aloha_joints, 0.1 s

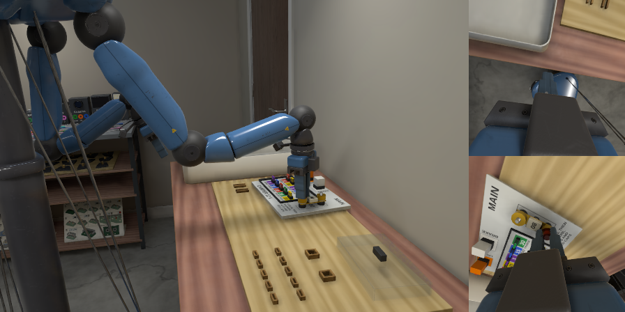R joints 28 25 82 0 -106 48, 519 -451 72, 1 -1 -100, -97 -24 -1, 15. L joints -30 -15 138 0 -99 0, 355 58 132, 35 -21 -91, -50 -86 0, 0. Torso joints 739. Base. Camera -292 -1116 497, 62 74 -28, 76 -65 -4
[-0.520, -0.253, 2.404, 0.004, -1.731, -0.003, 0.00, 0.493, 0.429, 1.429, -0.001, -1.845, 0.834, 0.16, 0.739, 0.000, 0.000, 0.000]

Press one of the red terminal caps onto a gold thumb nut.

[-0.524, -0.237, 2.395, 0.002, -1.743, -0.001, 0.00, 0.495, 0.430, 1.373, 0.001, -1.808, 0.832, 0.00, 0.737, 0.000, 0.000, 0.000]
